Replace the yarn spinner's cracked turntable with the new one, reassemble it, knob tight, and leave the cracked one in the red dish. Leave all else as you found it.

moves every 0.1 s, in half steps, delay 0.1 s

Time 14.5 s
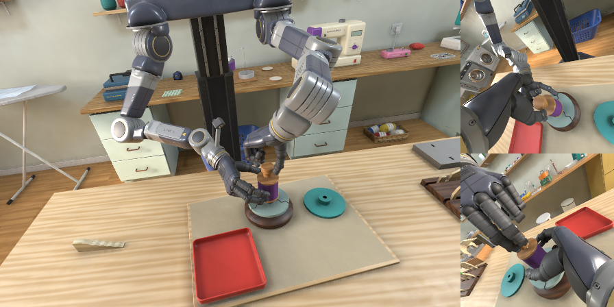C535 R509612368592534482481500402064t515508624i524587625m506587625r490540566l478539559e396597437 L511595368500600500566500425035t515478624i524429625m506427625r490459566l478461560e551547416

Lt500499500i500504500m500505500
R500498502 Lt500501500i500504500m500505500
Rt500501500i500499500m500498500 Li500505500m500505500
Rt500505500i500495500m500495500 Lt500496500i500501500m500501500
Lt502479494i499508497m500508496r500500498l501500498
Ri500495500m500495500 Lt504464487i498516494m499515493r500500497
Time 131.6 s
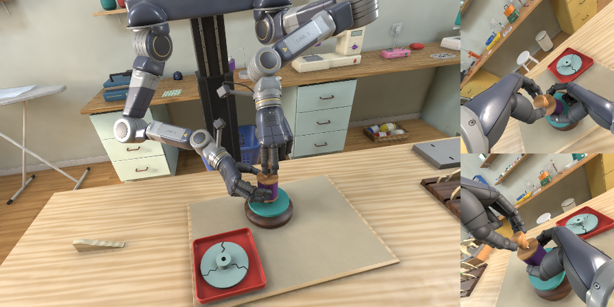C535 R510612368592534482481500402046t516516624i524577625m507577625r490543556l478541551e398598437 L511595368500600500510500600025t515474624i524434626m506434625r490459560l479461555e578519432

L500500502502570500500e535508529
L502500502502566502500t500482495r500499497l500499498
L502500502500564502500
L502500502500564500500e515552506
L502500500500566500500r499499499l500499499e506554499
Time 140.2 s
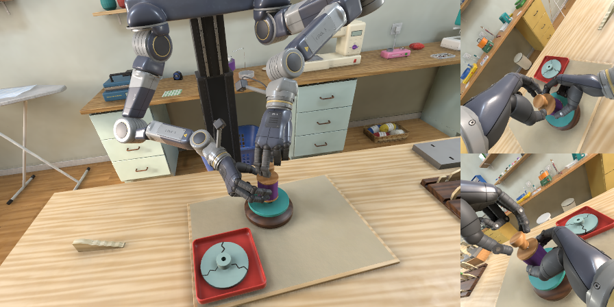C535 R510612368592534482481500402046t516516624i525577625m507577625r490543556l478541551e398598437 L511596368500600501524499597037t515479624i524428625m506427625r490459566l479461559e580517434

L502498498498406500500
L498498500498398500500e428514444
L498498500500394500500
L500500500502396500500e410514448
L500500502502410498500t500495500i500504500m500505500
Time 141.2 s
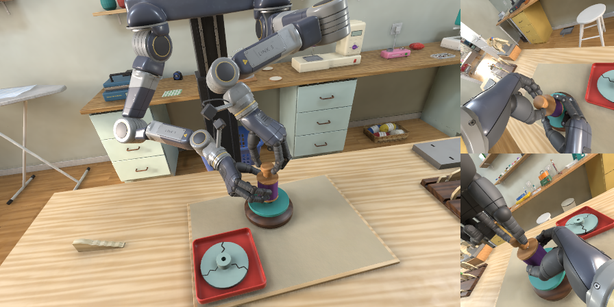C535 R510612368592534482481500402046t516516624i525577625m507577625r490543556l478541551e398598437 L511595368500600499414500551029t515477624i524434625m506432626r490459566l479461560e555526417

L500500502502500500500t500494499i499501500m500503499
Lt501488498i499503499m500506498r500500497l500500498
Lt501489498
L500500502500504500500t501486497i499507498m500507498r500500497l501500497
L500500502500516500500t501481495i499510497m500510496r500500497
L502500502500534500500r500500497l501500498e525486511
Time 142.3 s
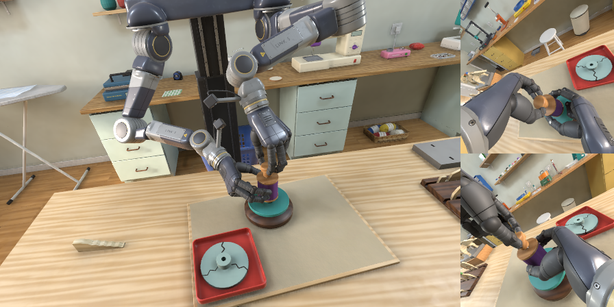C535 R510612368592534482481500402046t516516624i525577625m507577625r490543556l478541551e398598437 L511595368500600501457500590025t516474624i524434625m506434625r490460559l479461554e568522424

L502502502500590502500l500499498e562502548
L500502502500586500500r499499499
Rt500530493i497484497 L500502502500578500500e532498530
L502500500500558502500
L502500500500536502500t501473491i498514496r500499499l500499499
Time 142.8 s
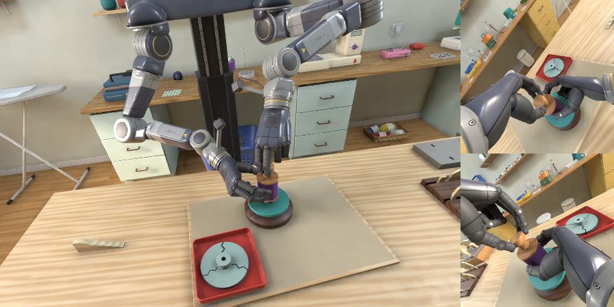C535 R510612368592534482481500402046t516516624i524577625m507577625r490543556l478541551e398598437 L511595368501600500542500591024t516473624i524434625m506434625r490458557l478459552e584522436

L500500500500518502500e504508502
hold
hold
L500500500500502500500
L500500500500512500500
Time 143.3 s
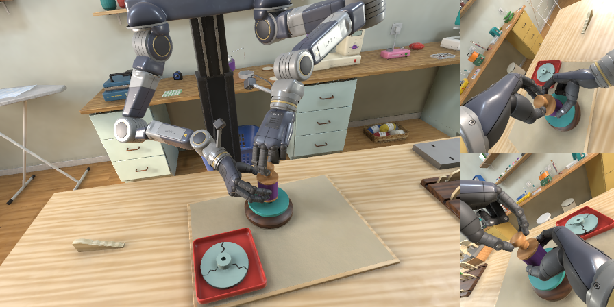C535 R510612368592534482481500402046t517516624i524577625m507577625r490543556l478541551e398598437 L511595368500600500553500585024t516473624i524434625m506434625r490458556l478458551e584523437

L500500502500522500500t500473490r500499500
L500500502500528500500
L500500502500528500500
L500500502500518500500
hold
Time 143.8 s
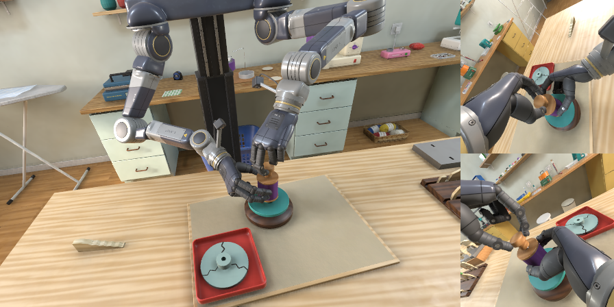C535 R510612368592534482481500402046t517516624i524577625m507577625r490543556l478541551e398598437 L511595368500600500569500573024t517473624i524434625m506434625r490457556l478458551e586529438

Lt497473490
hold
L500500502500502500500
L500500502500510500500
L500500500500518500500
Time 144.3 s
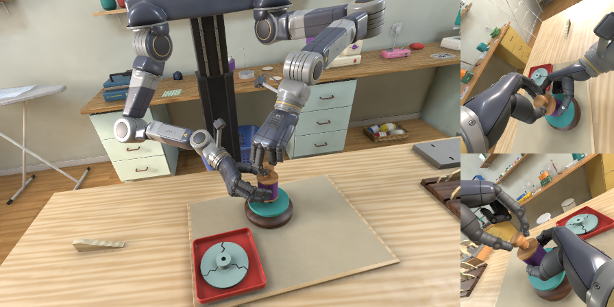C535 R510612368592534482481500402046t517516624i524577625m507577625r490543556l478541551e398598437 L511595368500600500570500572024t517473624i524434625m506434625r490457556l478458551e586529438

L500500500500522500500
L500500502500522500500
L500500502500514500500e500510500
Rt498530492i498485497 Lt496474490
hold
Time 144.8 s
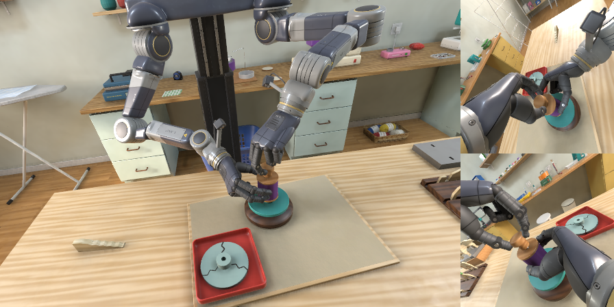C535 R510612368592534482481500402046t517516624i524577625m507577625r490543556l478541551e398598437 L511595368500600500580500560024t517473624i524434625m506434625r490457556l478458551e586534437

hold
Lt497486496i499507498m500507497
L500500500500498500500t500500501i500500501m500501500
L500500500500488500500t500501500i500498500m500498500
L500500502500476500500t500502500i500497500m500497500
L500500502500464500500t500503499i500496499m500496499e498456502
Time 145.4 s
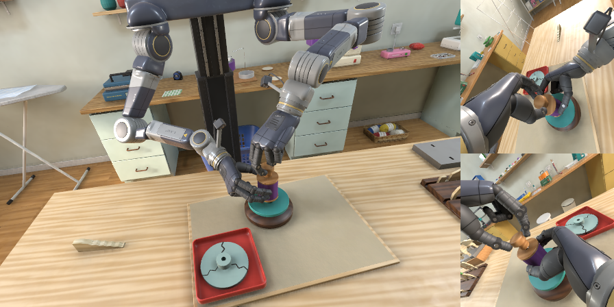C535 R510612368592534482481500402046t516516624i524577625m507577625r490543556l478541551e398598437 L511595368500600500576500565028t517476625i525432626m505433625r490457556l478458551e586533437

L500500502500456500500t499492499i499505499m501504499r500503510l501503509
L498500502500462500500t500475493i498514497m500512496r500503508l501502507
L498498502498474500500t502461485i497521494m500519493r500501503l501501503
L500498500500486500500t505458480i497522492m499520491r500500497l501500498
Lt506459481l501500498
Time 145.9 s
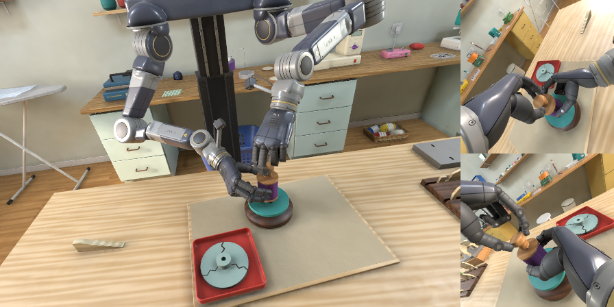C535 R510612368592534482481500402046t516516624i524577625m507577625r490543556l478541551e398598437 L511595368500600500553500585024t514473624i524434625m506433625r490459562l479461556e584522437

L500500500500500500500m499520491r500500497l500500498
L500500500500502500500l500500498
L500500500500504500500t507459480r500499497l500500498
L500500500500506500500
L500500500500510500500l500499498
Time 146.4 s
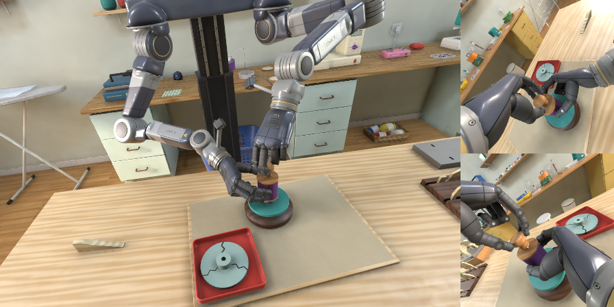C535 R510612368592534482481500402046t516516624i524577625m507577625r490543556l478541551e398598437 L511595368500600500554500584023t515472624i525434625m505434625r490459558l479461553e584523437

L500500500500516500500r499499498
L498500500498520500500e504516501
L498500500498522500500
L498500502500520500500i495522492r500499499l500499500
L498500502500520500500
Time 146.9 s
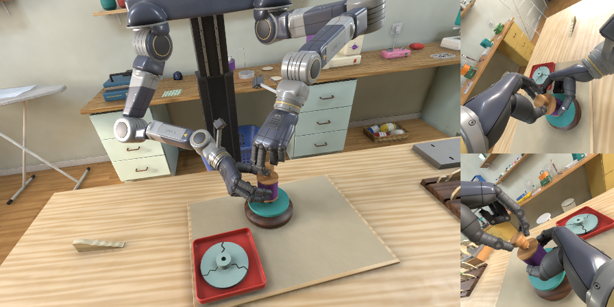C535 R510612368592534482481500402046t516516624i524577625m507577625r490543556l478541551e398598438 L511595368500600500568500573023t519472624i524433625m504435625r490458556l478459551e586527438

L498500502500518500500
L498500502500514500500
L498500502500512500500t500460481i498524491m502517492l500499500
L498500502500510500500
hold
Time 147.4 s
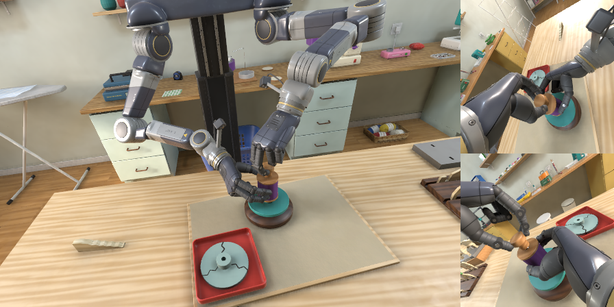C535 R510612368592534482481500402046t516516624i524577625m507577625r490543556l478541551e398598438 L511595368500600500576500564023t522472624i522432625m505436625r490457556l478458551e586531438

Lt497460481
hold
Lt495460481i499524491
L495500505500502500500
L495500505500504500500
L495500505500506500500
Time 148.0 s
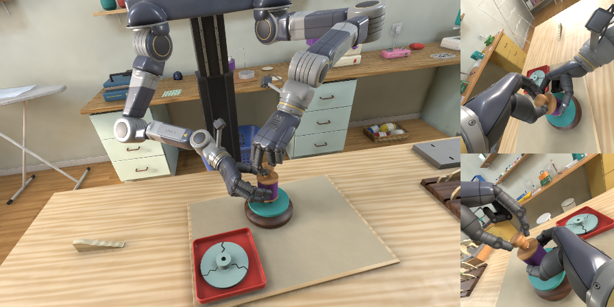C535 R510612368592534482481500402046t516516624i524577625m507577625r490543556l478541551e398598438 L511595368500600500577500564023t522472624i524433625m506436625r490457556l478458551e586532437

Lt495460481
L498500504502506500500
hold
L495500505500504500500
L497500506500504500500t494460481i496523492
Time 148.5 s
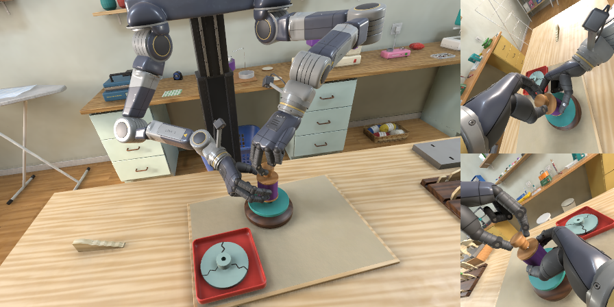C535 R510612368592534482481500402046t516516624i524577625m507577625r490543556l478541551e398598438 L511595368500600500579500561023t521472624i525433625m506435625r490457556l478458551e586533437

L498500504500504500500
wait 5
Lt493460481
hold
hold
Rt498515497i499492499m500492498 L498500504t496479493i499512497m500509496
R500504502t499500500i500499500m500499500 Lt501500500i500501500m500501500
Rt500499500i500502500m500501500 Lt500501500i500498500m500499500
Rt500498500i500503500m500503500 Lt500502500i500497500m500497500
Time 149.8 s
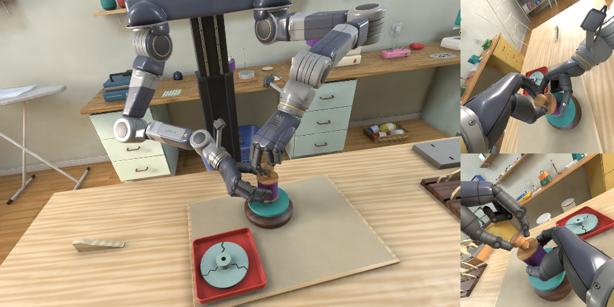C535 R510613368592534482481500402049t516514624i524577625m507578625r490543556l478541551e398598438 L511595368500600500580500560026t521474624i524432626m506435625r490457556l478458551e586534437

Rt500498500i500504500m500504500 Lt499502500i500496500m500496500
Rt500493500i500507500m500508500r500499502l500499501 L499500504500502500500t498507500i500493500m500492500r500501502l500501501
Rt499489500i500510500m500510500r501497503l501497503 Lt496513500i499490500m500487500r500502506l501502505
Rt499492500r500498506l501498505 Lt496509500i499493500m500490500r500502506l500501503
Rr500499504 Lm500495500r500503504l501502505
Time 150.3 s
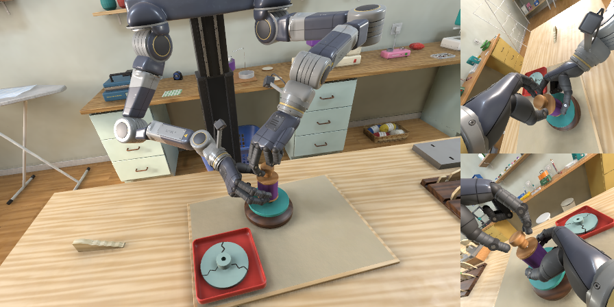C535 R510613368592534482481500402064t516507624i524586625m507586625r490541557l478540552e398598438 L511595368500600500581500559042t519481625i524424626m506425625r490458558l478459553e586534437

Rm499501500 Lr500500504l501501504
Ri499501500r500501504l500501503 Lt499500500
R500496502l500500504 Lr500499503
Rr500500502l500500503 Lr500500502l500500501
R500496502r500500502 Ll500500501
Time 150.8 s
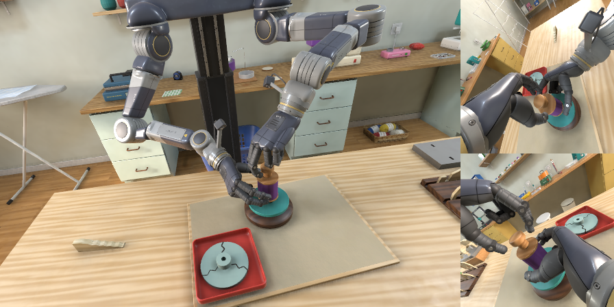C535 R510613368592534482481500402072t515503624i524590625m506590625r490541564l478539558e398598437 L511595368500600500581500559051t516486624i523421626m506420625r490460565l479461558e586534437

Rr500499501
hold
L498494502
L498486502e500488500
L499474504500498500500e498480500
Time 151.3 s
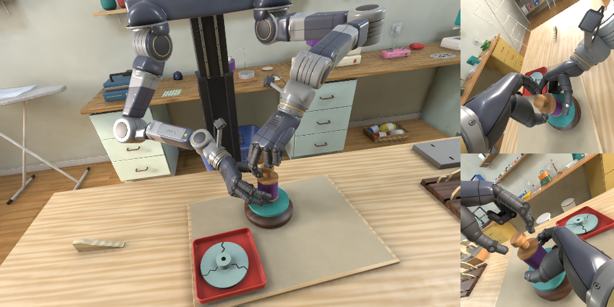C535 R510612368592534482481500402072t515503624i523590625m506590625r490540566l478539559e398598437 L511595368500600500581500559051t515486624i523421626m506420625r490460566l479461559e586534437

L503464506500498502500e501478504
R494496503 L506462513501492504500e510484513
R485494504 L511466522501484508500e524486529
R473494507 L516478532500478514500e533490543
R458488511 L521486537500474516500
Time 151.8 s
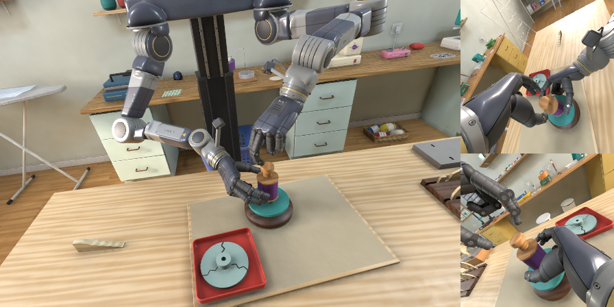C535 R508612368592534482481500402072t515503624i523590625m506590625r490540566l478539559e395597438 L513586371495600500575504566051t515486624i523421626m506420625r490460566l479461559e591528444

R448482511499500504500 L523490539502472516500
R444474513501500508500 L523490541502472516500
R442466513504500515500 L523490541502472518500
R442458511505500523500e431400437 L523492541502472518500e525482560
R444452511504498529500e440384430 L523492541502472516500
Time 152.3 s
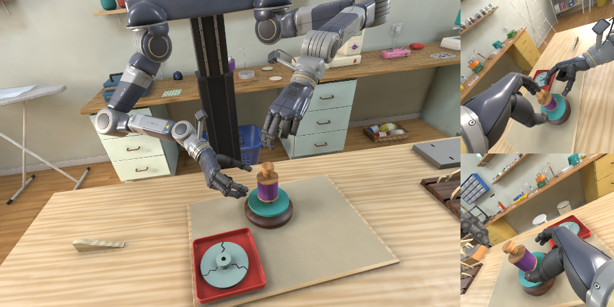C535 R494606371590540482480500402072t515503624i523590625m506590625r490540566l478539559e382587437 L518583381480598498556513582051t515486624i523421626m506420625r490460566l479461559e598526457

R448452511506498529500e453382440 L523492541502470516500e518486561
R458458511505500525500e469398456 L523492541502472516500e520510563
R471470508502500516500e483424472 L521490539502474516500e516518561
R485482506503500510500e492456483 L516492532502478514500
R494492503e499482492 L511496524501484510500
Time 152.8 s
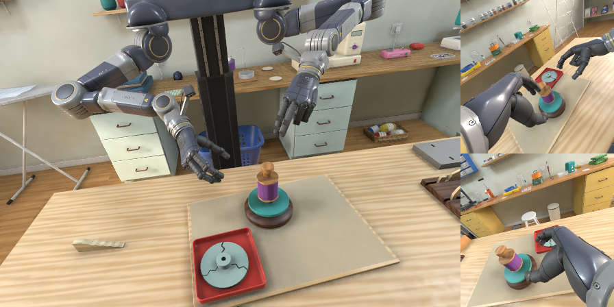C535 R481596374578560484481500402072t515503624i523590625m506590625r490540566l478539559e370560424 L524581391466594492529519594051t515486624i523421626m506420625r490460566l479461559e604524475

L506498515501490506500
hold
hold
hold
hold
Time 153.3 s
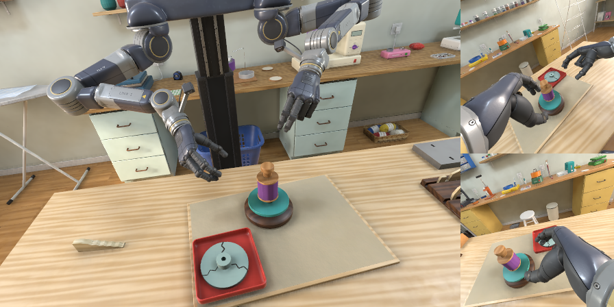C535 R480595374577562485481500402072t515503624i523590625m506590625r490540566l478539559e370557423 L526580394462592490520519596051t515486624i523421626m506420625r490460566l479461559e605524480

hold
hold
hold
hold
hold
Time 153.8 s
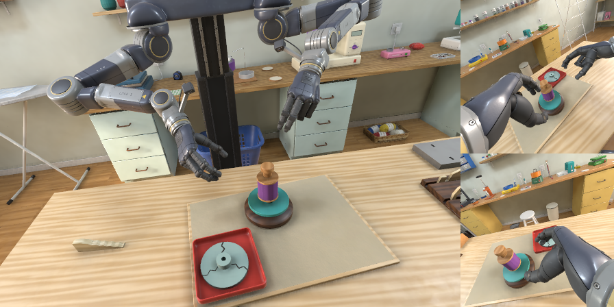C535 R480595374577562485481500402072t515503624i523590625m506590625r490540566l478539559e370557423 L526580394462592490520519596051t515486624i523421626m506420625r490460566l479461559e605524480

hold
hold
hold
hold
hold
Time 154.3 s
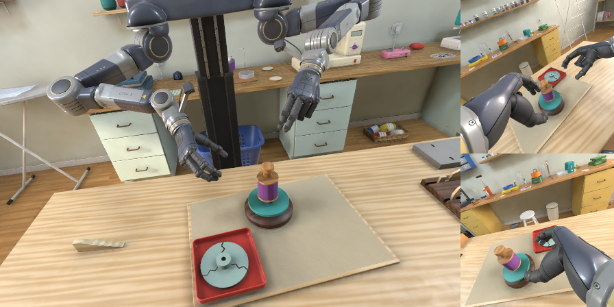C535 R480595374577562485481500402072t515503624i523590625m506590625r490540566l478539559e370557423 L526580394462592490520519596051t515486624i523421626m506420625r490460566l479461559e605524480

done
